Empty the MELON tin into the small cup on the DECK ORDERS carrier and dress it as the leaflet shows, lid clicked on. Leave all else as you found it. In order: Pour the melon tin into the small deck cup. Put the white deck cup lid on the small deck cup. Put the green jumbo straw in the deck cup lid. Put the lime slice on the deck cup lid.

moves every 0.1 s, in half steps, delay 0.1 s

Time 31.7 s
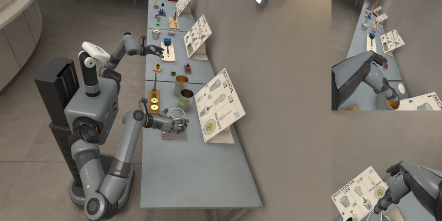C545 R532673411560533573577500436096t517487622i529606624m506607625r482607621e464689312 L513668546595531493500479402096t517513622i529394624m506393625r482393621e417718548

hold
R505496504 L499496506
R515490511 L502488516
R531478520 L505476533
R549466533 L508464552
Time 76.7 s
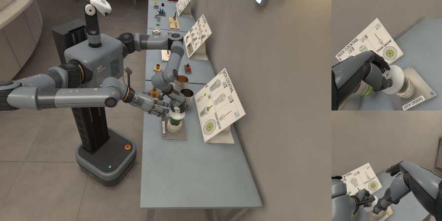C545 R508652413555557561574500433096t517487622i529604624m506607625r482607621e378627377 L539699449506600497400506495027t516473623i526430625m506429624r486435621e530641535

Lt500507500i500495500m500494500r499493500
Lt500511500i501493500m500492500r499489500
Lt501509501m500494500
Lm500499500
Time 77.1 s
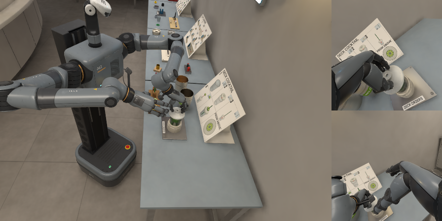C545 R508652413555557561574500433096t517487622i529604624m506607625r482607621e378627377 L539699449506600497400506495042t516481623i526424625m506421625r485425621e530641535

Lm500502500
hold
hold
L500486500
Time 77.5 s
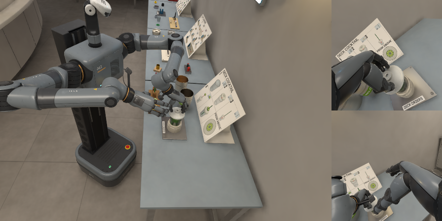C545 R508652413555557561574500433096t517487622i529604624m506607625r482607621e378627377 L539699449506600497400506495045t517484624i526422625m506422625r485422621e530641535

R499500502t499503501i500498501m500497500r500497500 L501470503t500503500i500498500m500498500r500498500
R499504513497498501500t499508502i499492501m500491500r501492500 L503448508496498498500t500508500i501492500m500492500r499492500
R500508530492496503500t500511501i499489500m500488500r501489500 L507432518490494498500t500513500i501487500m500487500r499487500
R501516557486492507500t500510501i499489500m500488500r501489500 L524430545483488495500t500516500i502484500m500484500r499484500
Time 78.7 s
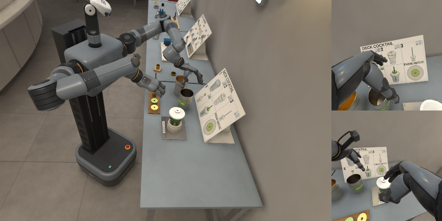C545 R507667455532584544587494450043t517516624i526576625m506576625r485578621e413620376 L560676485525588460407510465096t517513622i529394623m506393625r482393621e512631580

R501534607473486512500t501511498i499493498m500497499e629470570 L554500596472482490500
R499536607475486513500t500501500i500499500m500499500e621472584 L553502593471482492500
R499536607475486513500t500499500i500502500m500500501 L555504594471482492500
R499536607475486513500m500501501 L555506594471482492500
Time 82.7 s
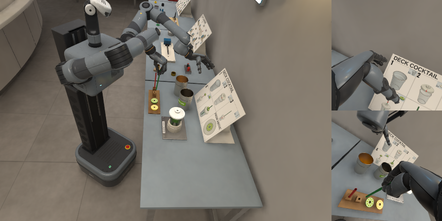C545 R512675508502600500598498480000t516540622i524549624m506555625r487547621e464610431 L586677528552558437423500436096t517513622i529394623m506393625r482393621e480623599

R541450417499500497500
R543454418
R541456417497500497500
R542458416
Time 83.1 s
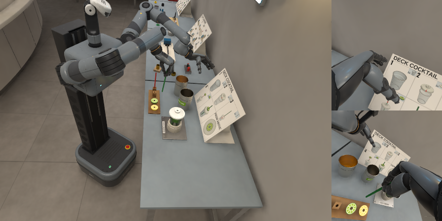C545 R520665490503600499598497480000t516540622i524549624m506555625r487547621e459609416 L586677528552558437423500437096t517513622i529394623m506393625r482393621e480623599

R543458412499500497500
R543462412499500497500
R543466412497500497500
R544472410
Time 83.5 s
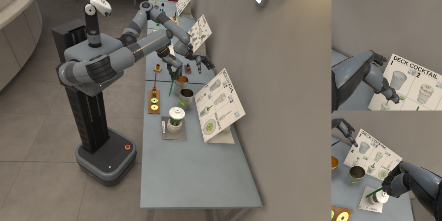C545 R530656471505600498598494480000t516540622i524549624m506555625r487547621e452610405 L586677528552558437423500436096t517513622i529394623m506393625r482393621e480623599

R543478412499500497500
R538494423499500497500
R532508438
R519516462499502497500
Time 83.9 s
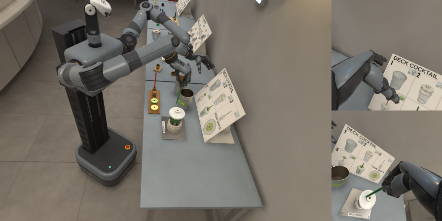C545 R539653453507600497598493480000t516540622i524549624m506555625r487547621e448613397 L586677528552558437423500436096t517513622i529394623m506393625r482393621e480623599

R507514484
R501508498
hold
hold
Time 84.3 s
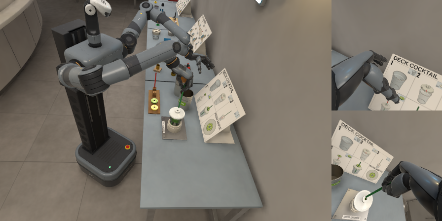C545 R541656449508600496597491479000t516540622i524549624m506555625r487547621e448615395 L586677528552558437423500436096t517513622i529394623m506393625r482393621e480623599

hold
hold
R496508500496498498500
R490514502493498497500
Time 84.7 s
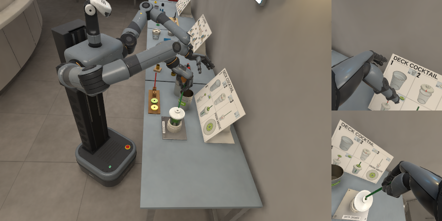C545 R540656449508600496597491479000t516540622i524549624m506555625r487547621e448615395 L586677528552558437423500436096t517513622i529394623m506393625r482393621e480623599

R490516502493500497500
R495512502
R498508499
hold
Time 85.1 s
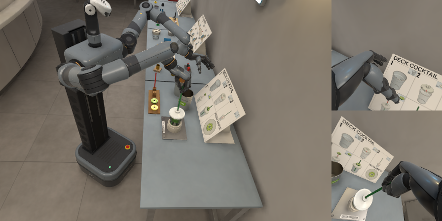C545 R539659450510599492597489480000t516540622i524549624m506555625r487547621e447614395 L586677528552558437423500436096t517513622i529394623m506393625r482393621e480623599

hold
hold
hold
R499506502498500499500
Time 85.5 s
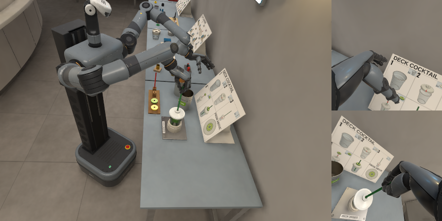C545 R539659449510599492597489480000t516540622i524548624m506555625r487547621e447615395 L586677528552558437423500436096t517513622i529394623m506393625r482393621e480623599

R499512502496500498500
R499520502
R500526500m500495498
R498544499
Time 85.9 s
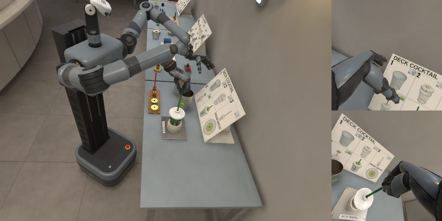C545 R539663450510599490597488480000t516540622i524549624m506556625r487547621e448615395 L586677528552558437423500436096t517513622i529394623m506393625r482393621e480623599

R498558499
R500568500e509516500
R500570500
R500558500
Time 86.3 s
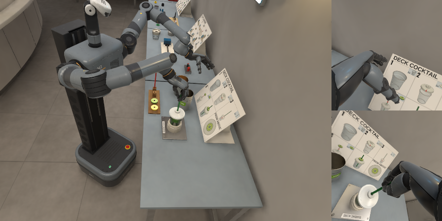C545 R539676450510599490597488480000t516540622i524549624m506556625r487547621e449618394 L586677528552558437423500436096t517513622i529394623m506393625r482393621e480623599

R500544500
R498532499
R498520499
R500510500
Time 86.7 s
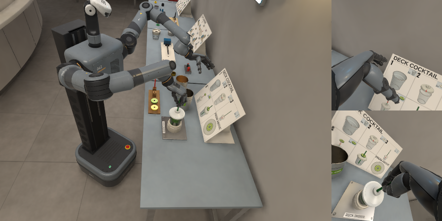C545 R539685450510599490597488480000t516540622i524549624m506556625r487547621e451622394 L586677528552558437423500436096t517513622i529394623m506393625r482393621e480623599

hold
hold
hold
Rt502505498i500499499m500497498r500502500
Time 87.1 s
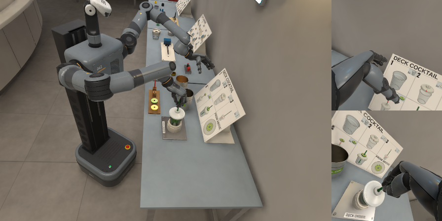C545 R539685450510599490597488480000t515540622i524549624m506556625r487547621e451622394 L586677528552558437423500436096t517513622i529394623m506393625r482393621e480623599

Rt502496500i501508501m500505499r499508500
Rt501485501i502517501m500509500r498517501
Rt501482501i502520501m500512499r498519500
Rt500486501i502520500m500512499r499512500
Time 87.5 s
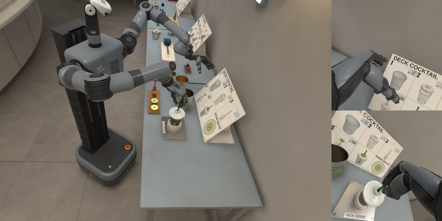C545 R539685450510599490597488480013t517532623i525559624m506564625r486559622e451622394 L586677528552558437423500436096t517513622i529394623m506393625r482393621e480623599

Ri501514500m500510499r499509499
Ri501506500m500505500
Ri500499500m500500501
R500494500t500495500i500501500m500502500r499506500
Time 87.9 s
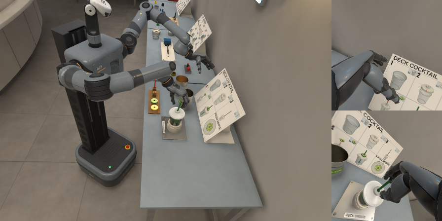C545 R539685450510599490597488480037t517522624i526575624m506574624r485571621e451622394 L586677528552558437423500436096t517513622i529394623m506393625r482393621e480623599

R500484500t500493500i500504500m500505500r499508500
R498470499
R498460499
R499460502
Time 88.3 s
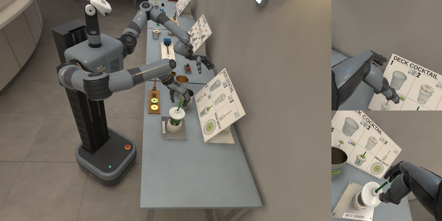C545 R539681450510599490597488480046t517515624i526578624m506579625r485579621e451621394 L586677528552558437423500436096t517513622i529394623m506393625r482393621e480623599

R499470502
R500484500
R501492498
hold
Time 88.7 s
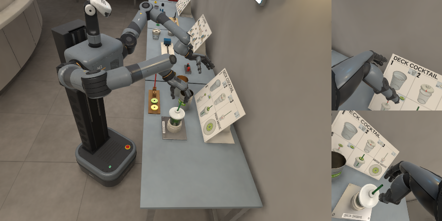C545 R539675450510599490597488480047t516515624i526579624m506579625r485579621e449619394 L586677528552558437423500436096t517513622i529394623m506393625r482393621e480623599

hold
hold
Rt500499500i500502501m500499500
Rt500493501i501508502m500491497r500494499
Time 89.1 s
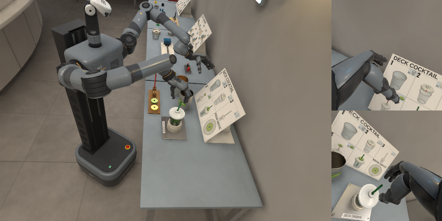C545 R539675450510599490597488480048t516515624i526579624m506579625r485579621e449619394 L586677528552558437423500436096t517513622i529394623m506393625r482393621e480623599

Rt500484501i501517501m500475481r502475487
Rt501477499i502519499m500469463r503464468
Rt501480497i502517497m500477459r502470455
Ri501510498m500491472r500488464
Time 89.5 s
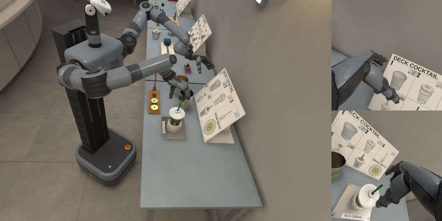C545 R539675450510599490597488480062t517495624i528598625m506548595r487546597e449619394 L586677528552558437423500436096t517513622i529394623m506393625r482393621e480623599

Rm500499489r500498480
Rm500500496r500500492
hold
Rr500500498
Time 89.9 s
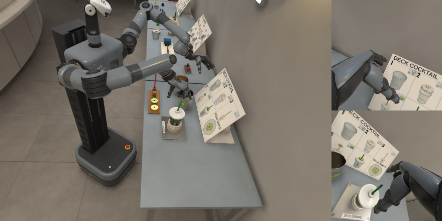C545 R539675450510599490597488480071t517487622i529606624m506544576r487540568e449619394 L586677528552558437423500436096t517513622i529394623m506393625r482393621e480623599

hold
hold
R493504510t500511502i500496501
R484508521t500517502i499490501
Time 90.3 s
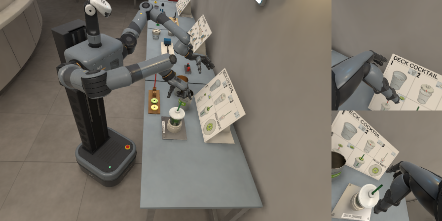C545 R539675450510599490597488480071t517488622i529605624m506544576r487540567e449619394 L586677528552558437423500436096t517513622i529394623m506393625r482393621e480623599

R472516540t500517501i499489501
R462524556t500511500i499488500
R455534568i499489500
R451542572t500506500i500495500m500500499
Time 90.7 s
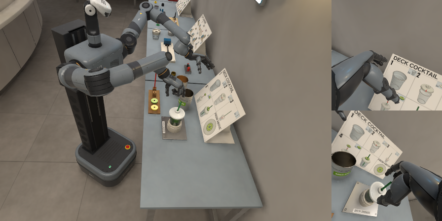C545 R532680460511599490597488480044t517506623i528590625m506544576r487540567e451618397 L586677528552558437423500436096t517513622i529394623m506393625r482393621e480623599

R451550572502504501500t500501500i500497500
R452556569504506502500
R455564563508512501500
R456570559514518502500i500499500
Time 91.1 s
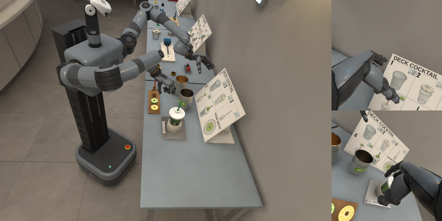C545 R522691475510599492597489477040t517508623i527586625m506544575r487540567e458619405 L586677528552558437423500436096t517513622i529394623m506393625r482393621e480623599

R460572557516520503500
R463574554516520503500
R464576552516520503500
R465576550516520503500
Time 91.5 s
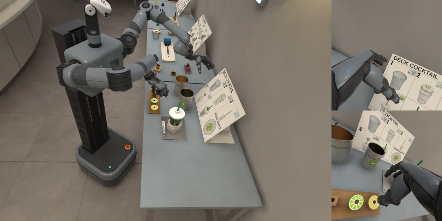C545 R513707488507600503592494461040t517508623i527585625m506544575r487540567e467627414 L586677528552558437423500436096t517513622i529394623m506393625r482393621e480623599

R468568543514518502500
R475556533511514500500
R484538521508510501500
R490520513
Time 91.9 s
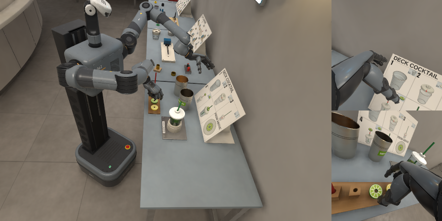C545 R507721497507599511587500450040t517508623i527585625m506544575r487540567e472636423 L586677528552558437423500436096t517513622i529394623m506393625r482393621e480623599

R496508505502502501500
hold
hold
hold
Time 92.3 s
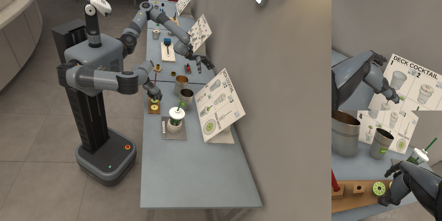C545 R506723498506599512586501448040t517508623i527585625m506544575r487540567e473639425 L586677528552558437423500436096t517513622i529394623m506393625r482393621e480623599

hold
R502512501
R503526503
R503530503
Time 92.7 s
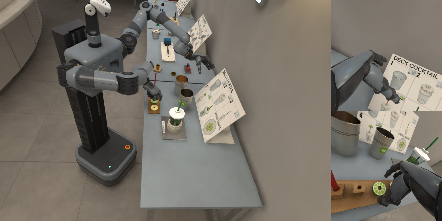C545 R506724498506599512586501449040t517508623i527585625m506544575r487540567e473639425 L586677528552558437423500436096t517513622i529394623m506393625r482393621e480623599

R503528503
R503526503
R501520503
hold
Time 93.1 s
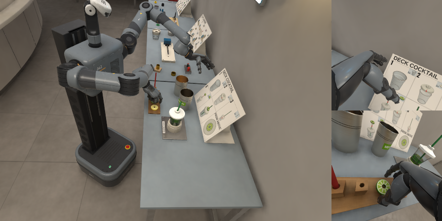C545 R507730499506599512586501449040t517508623i527585625m506544575r487540567e474643427 L586677528552558437423500436096t517513622i529394623m506393625r482393621e480623599

R500504500
Rt500502500i500497500
Rt499507500i499492500
Rt500511500i499488500
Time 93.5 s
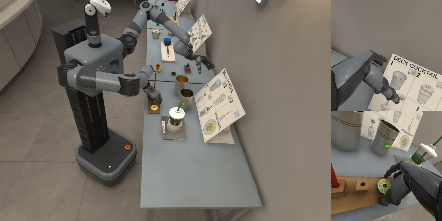C545 R507731499506599512586501449038t517509623i527583625m506544575r487540567e474644428 L586677528552558437423500436096t517513622i529394623m506393625r482393621e480623599

Rt500510500i499488500
Rt500508500i499493500
Rt500499500i500497499
Rt501501500i500496499m500500497r500500497
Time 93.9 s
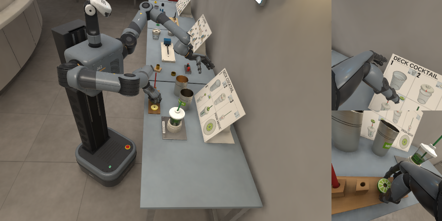C545 R507731499506599512586501449027t516516624i526575626m506544575r487540567e474643427 L586677528552558437423500436096t517513622i529394623m506393625r482393621e480623599

hold
Rt501507499i500494499m500500497r500500497
Rm500500497r500500497
Rt500506499m500500497r500500497
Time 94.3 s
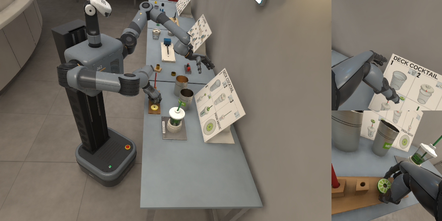C545 R507731499506599512586501449027t517515624i526573625m506544571r487540563e474643427 L586677528552558437423500436096t517513622i529394623m506393625r482393621e480623599

R500498500m500500497
R500488500r500501498
R499472497m500500498
R500450491
